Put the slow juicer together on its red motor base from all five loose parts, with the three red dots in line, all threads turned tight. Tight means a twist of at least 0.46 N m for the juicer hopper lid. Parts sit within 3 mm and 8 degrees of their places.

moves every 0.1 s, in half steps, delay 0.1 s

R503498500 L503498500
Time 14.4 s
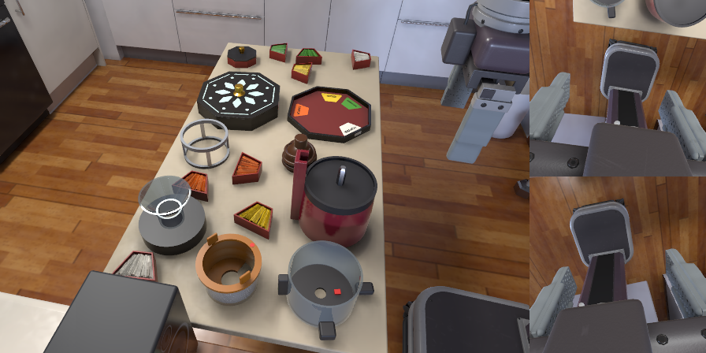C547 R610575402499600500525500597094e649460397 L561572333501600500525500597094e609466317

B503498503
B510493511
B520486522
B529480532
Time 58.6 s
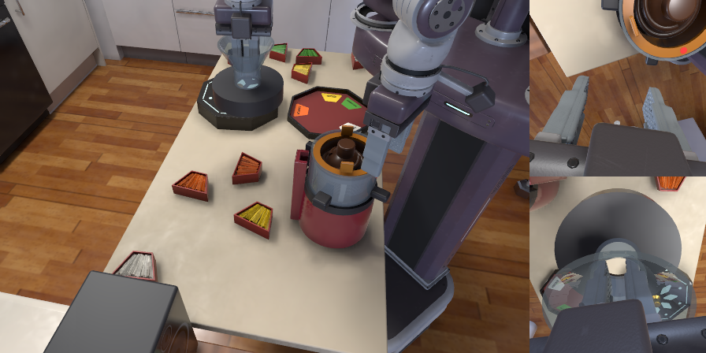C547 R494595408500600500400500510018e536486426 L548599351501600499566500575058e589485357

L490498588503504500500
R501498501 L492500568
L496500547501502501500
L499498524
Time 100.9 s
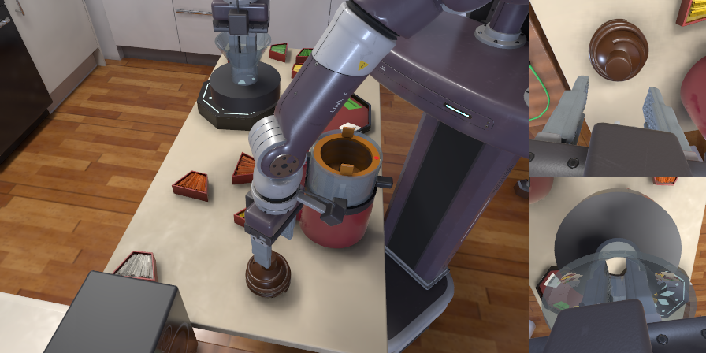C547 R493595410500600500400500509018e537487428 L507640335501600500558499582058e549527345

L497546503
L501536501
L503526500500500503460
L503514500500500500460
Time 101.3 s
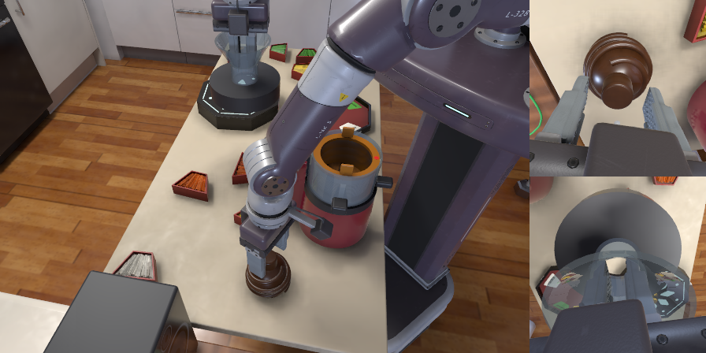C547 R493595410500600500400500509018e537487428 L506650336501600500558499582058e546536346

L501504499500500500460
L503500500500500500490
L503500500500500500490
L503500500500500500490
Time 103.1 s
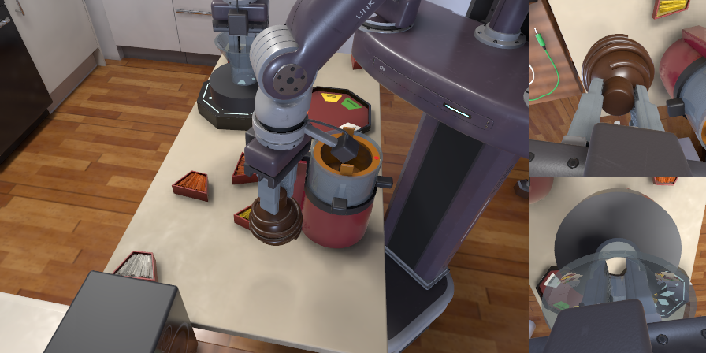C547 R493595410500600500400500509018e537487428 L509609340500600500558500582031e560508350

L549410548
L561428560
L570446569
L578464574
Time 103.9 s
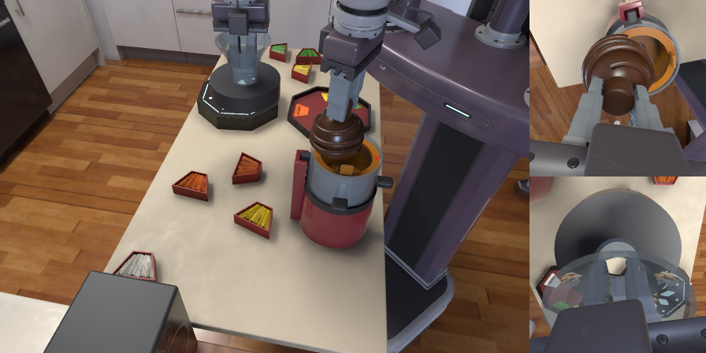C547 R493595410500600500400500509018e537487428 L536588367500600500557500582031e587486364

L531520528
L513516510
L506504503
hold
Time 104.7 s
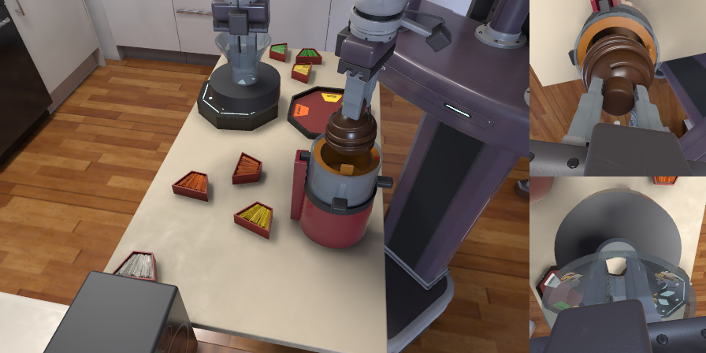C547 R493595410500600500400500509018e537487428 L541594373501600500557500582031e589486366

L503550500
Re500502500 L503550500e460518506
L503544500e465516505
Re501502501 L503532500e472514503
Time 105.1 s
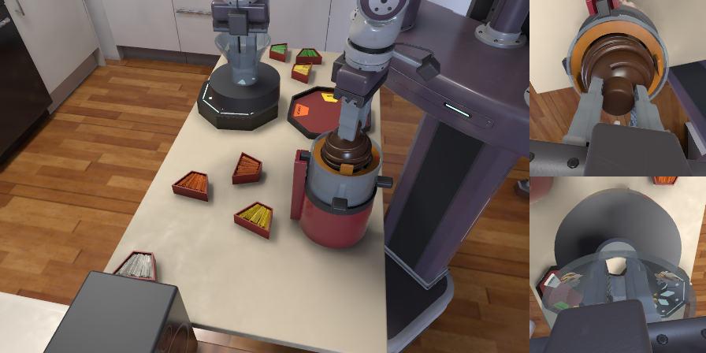C547 R493595410500600500400500509018e537487428 L541605372501600500557500582031e582490367

L504522499
L504516499
L503512500
L503506500
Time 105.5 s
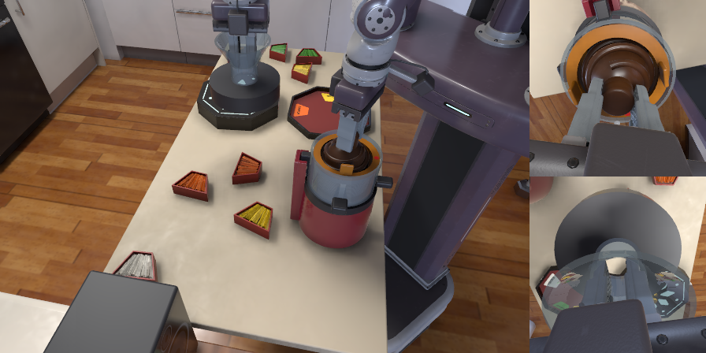C547 R493595410500600500400500509018e537487428 L541610372501600500557500582031e577492368

hold
hold
hold
L503512500
L503526500
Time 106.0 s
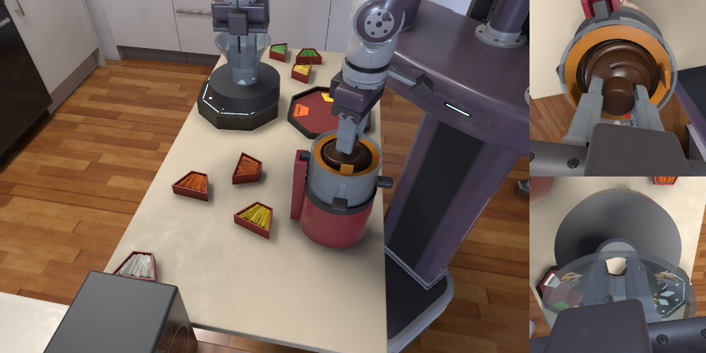C547 R493595410500600500400500509018e537487428 L541611372501600500557500582031e576493368

L501526501
L503520500501500501519
L503510500
L503504500
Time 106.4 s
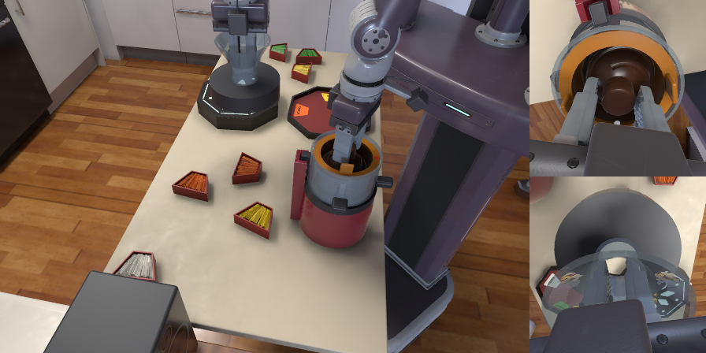C547 R493595410500600500400500509018e537487428 L541617372500600501557499582050e572497368

L503500500
L503498500
hold
R503492500 L503494500
R504472496 L503476500
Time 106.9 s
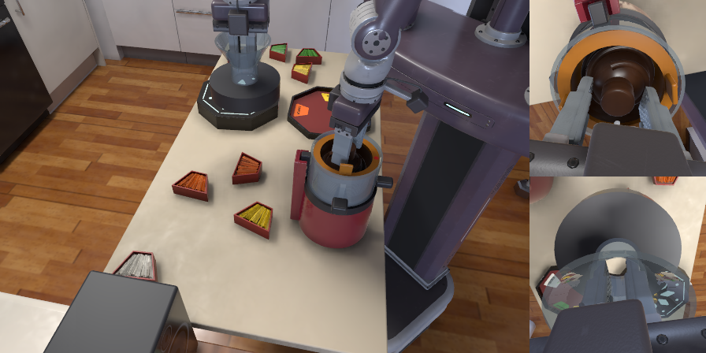C547 R493595410500600500400500509018e537487428 L541617372500600501557499582050e572497368

R508454486 L504454499
R522458460 L507426493
R535474436 L511408483
R540498422 L521410459
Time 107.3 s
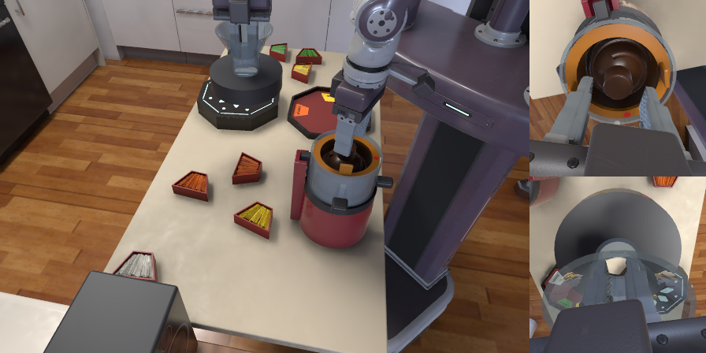C547 R495588406500600500400500510018e542485428 L542608372500600501557500582050e579491367

R542520420 L532426433499500499500
R540530422 L539452412
R536530429 L543476402
R528524446 L546492396
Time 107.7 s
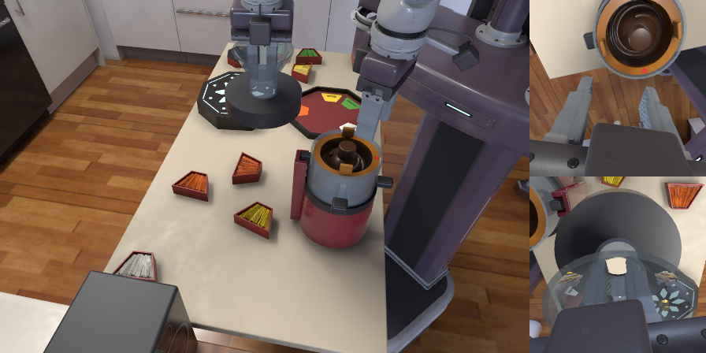C547 R503591390500600501400499510018e543486421 L547593359500600501557500582050e594483361

R518516464 L547502395
R510506484 L546512399
L544520406
L531528435
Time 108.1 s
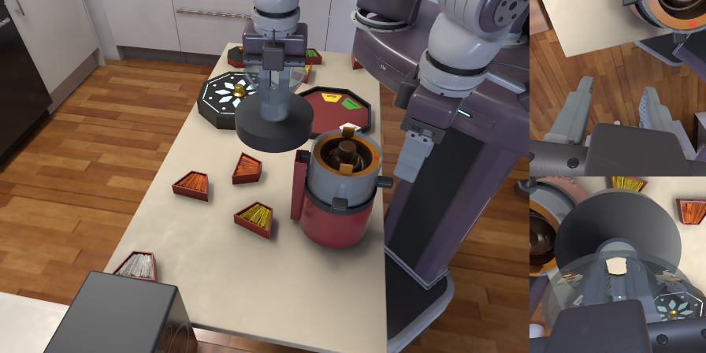C547 R507595381500600501400500510018e542488416 L557593338500600502557499582050e599482354

R501498501 L518532464
L508522486
hold
hold
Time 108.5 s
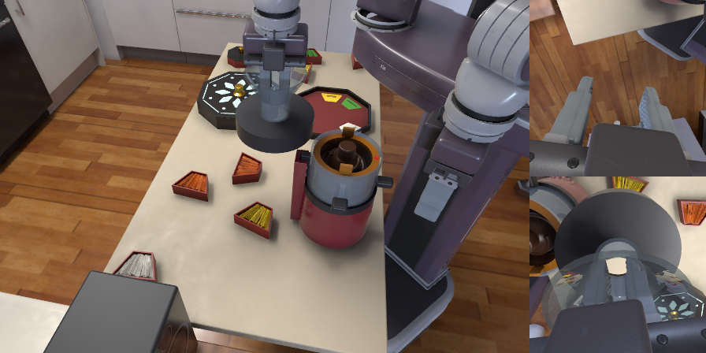C547 R507595381500600500400500509018e542488416 L561599328500600501557499582050e596484348

L503498503
hold
hold
hold
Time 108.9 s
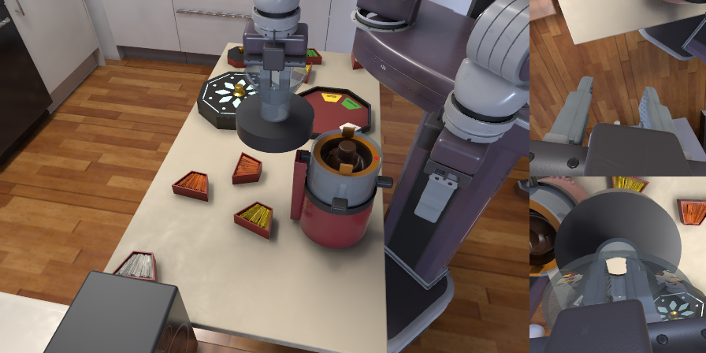C547 R507595381500600500400500509018e542488416 L561599328500600501557499582050e596484348

L500500503
hold
hold
hold
R525498494501500499500
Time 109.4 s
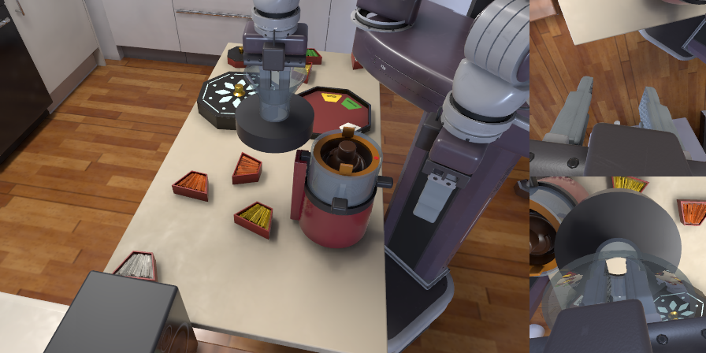C547 R507595381500600500400500509018e542488416 L561599328500600501557499582050e596484348

R552498484
R575496478501500496500
R587496474503500494500
R592498472504500493500
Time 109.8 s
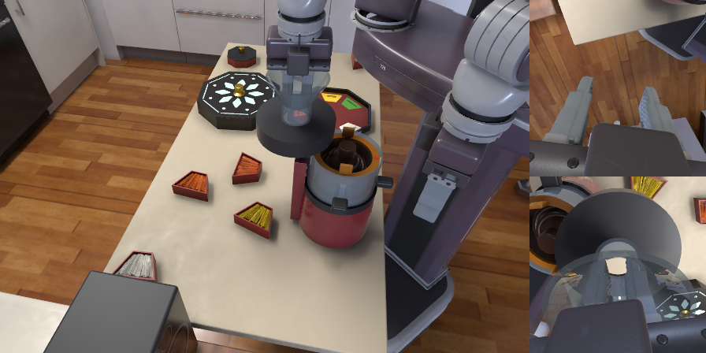C547 R518595378502600501400502510018e546488415 L561599328500600501557499582050e596484348

R587498474504500493500
R571498480503500494500
R554502485501500496500
R537514491
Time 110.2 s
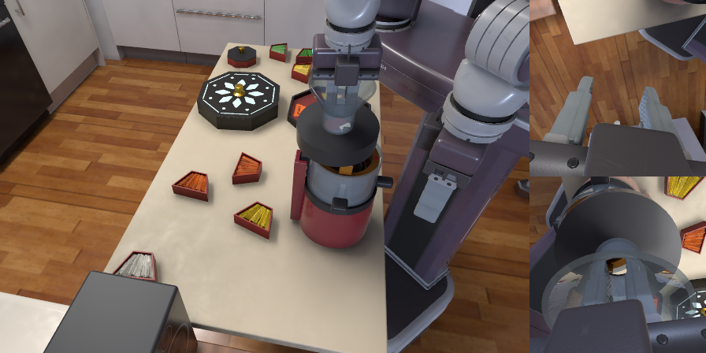C547 R535595373505600505401505510018e552487413 L561599328500600501557499582050e596484348

R521528496
R510530498
R504522501
R506510503
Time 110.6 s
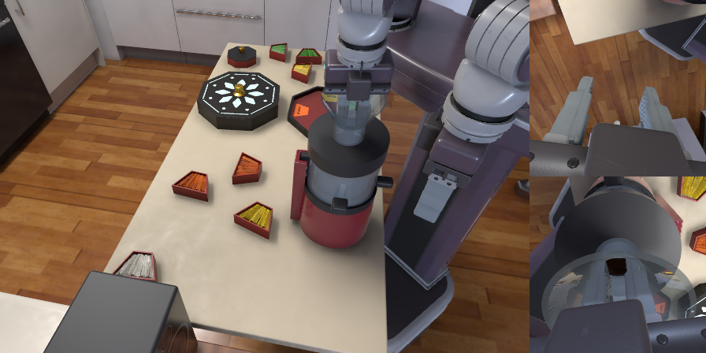C547 R539600371506600505401506510018e552489409 L561599328500600501557499582050e596484348

R509504506499500501500
R509502508497500506500
R507502507493500510500
R504502504493500507500
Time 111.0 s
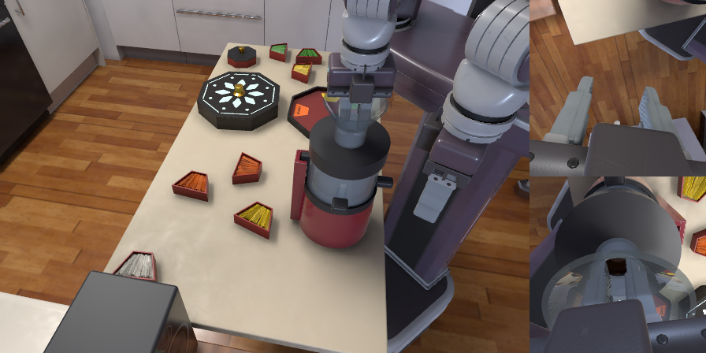C547 R540602372502600502400502510018e554489410 L561599328500600501557499582050e596484348

R501502501496500504500
hold
hold
hold
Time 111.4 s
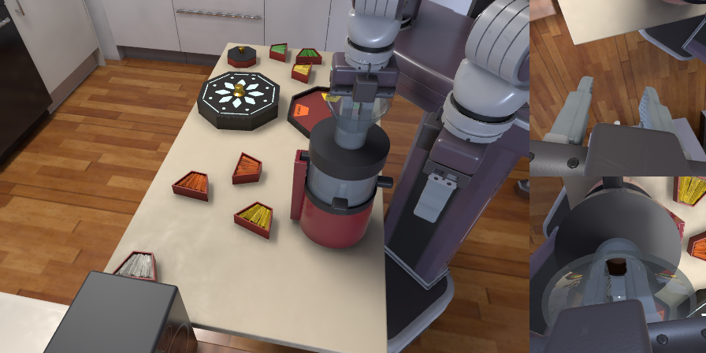C547 R540603372500600500400500509018e554489410 L561599328500600501557499582050e596484348

hold
hold
R500498503
hold
R500500503
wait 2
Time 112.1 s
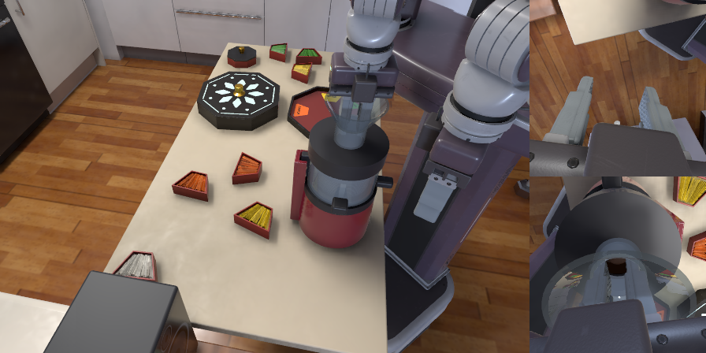C547 R540603372500600500400500510018e554489410 L561599328500600501557499582050e596484348

hold
R503502503
R503504503500506500500
R503502503501534501500
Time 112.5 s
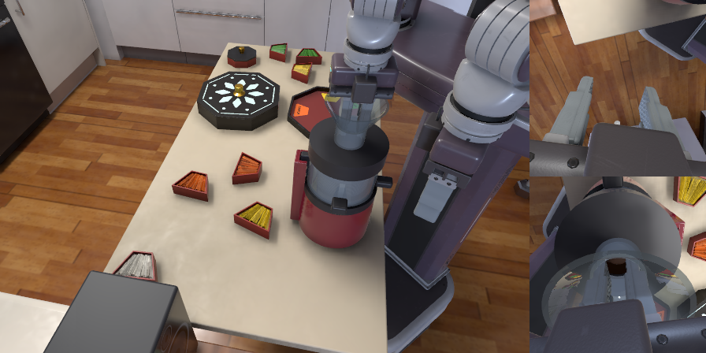C547 R540603372500600500401500510018e554489410 L561599328500600501557499582050e596484348

R501502504500564500500
R501502504500590500500
R501502504501604501500
R501500504501610501500
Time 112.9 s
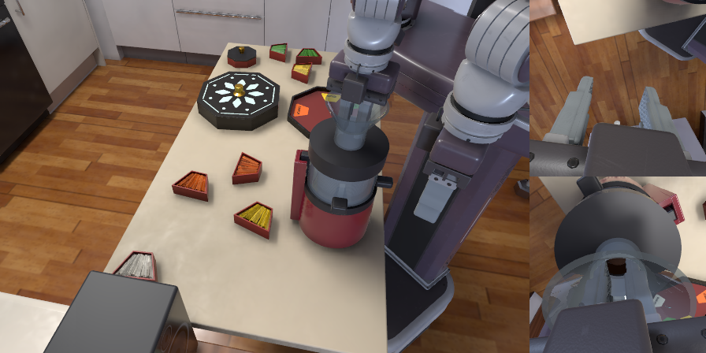C547 R540604372500600500418500558018e554489410 L561599328500600501557499582050e596484348

R501500504501608501500
R501498504501592501500
R501498504501574501500
R501498504501554501500
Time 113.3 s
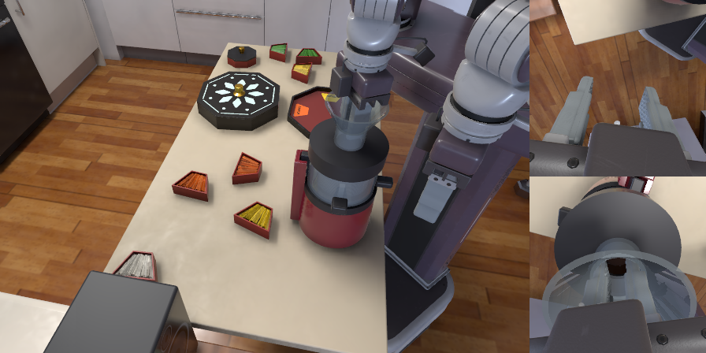C547 R540604373500600500478500598018e554489410 L561599328500600501557499582050e596484348

R501496504501538501500
R501496504501528501500
R501496504503522500500
R503496506501514499500
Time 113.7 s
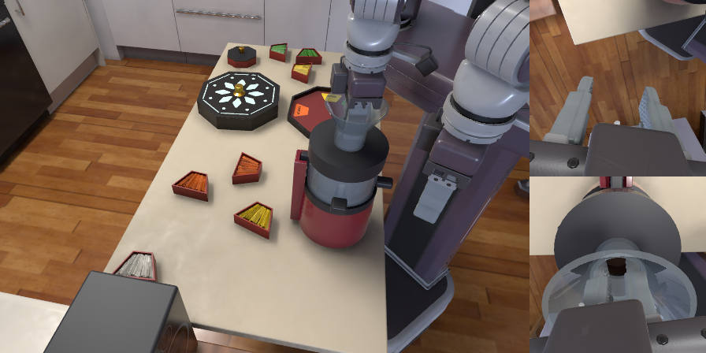C547 R540604372500600500506500600018e554489410 L561599328500600501557499582050e596484349

R503496506500510500500
hold
R503496506503506500500
hold
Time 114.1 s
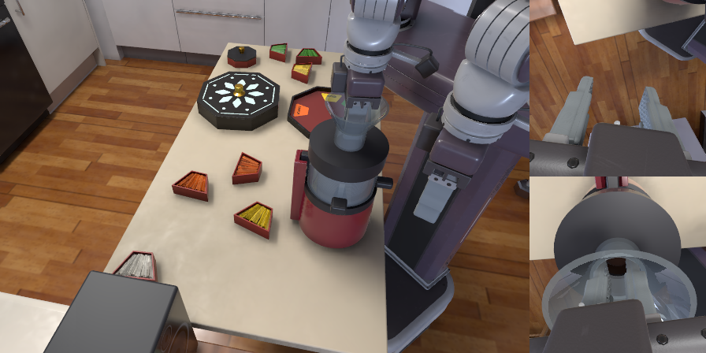C547 R540604372500600500509500600018e554489410 L561599328500600501557499582050e596484349

R501496507500506500500
R501496507500506500500
R501496504503506500500
R501498504503506500500
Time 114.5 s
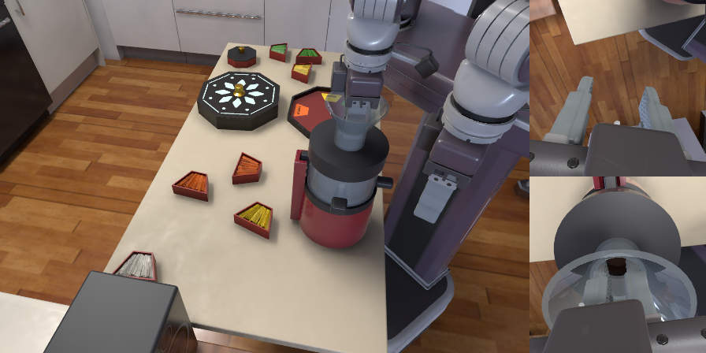C547 R540604372500600499512501599018e554489410 L561599328500600501557499582050e596484349

hold
R501496507500506500500
R501498504500500500500
hold
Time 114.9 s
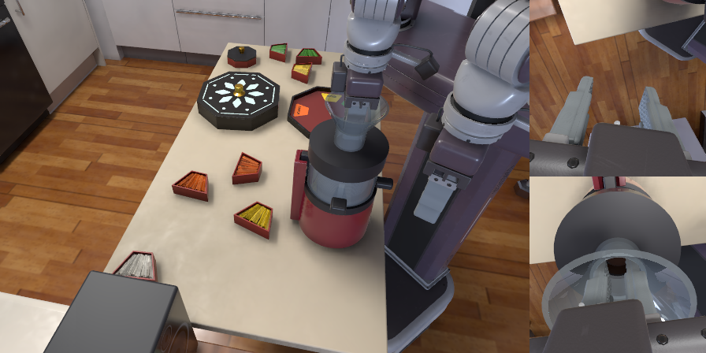C547 R540604372500600499514501599018e554489410 L561599328500600501557499582050e596484349

hold
hold
R500498503
hold
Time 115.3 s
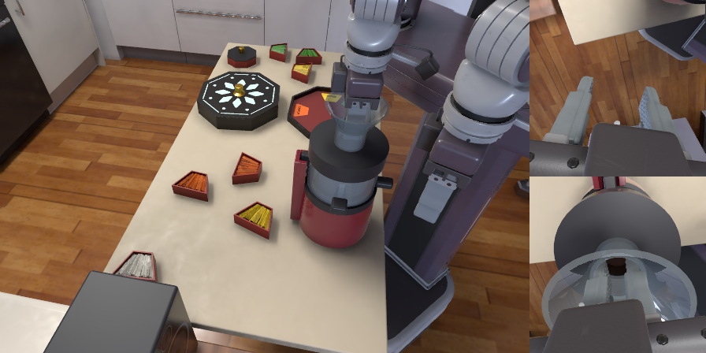C547 R540604372500600500513500599018e554490409 L561599328500600501557499582050e596484348

hold
R500498503500500500497
hold
R500496503
hold
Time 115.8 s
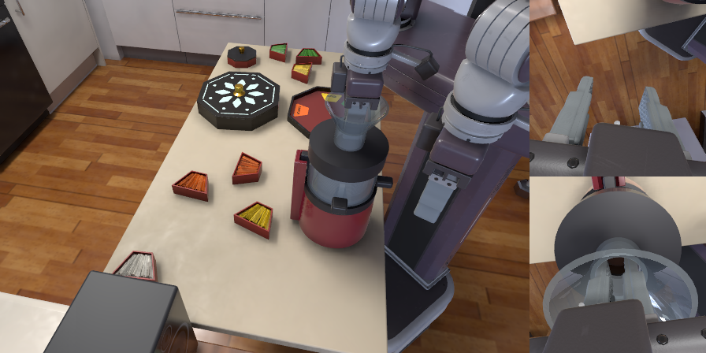C547 R540604372500600500513500599015e554490409 L561599328500600501557499582050e596484348

hold
R501500501499500501497
R501498501
R501496501500500500488
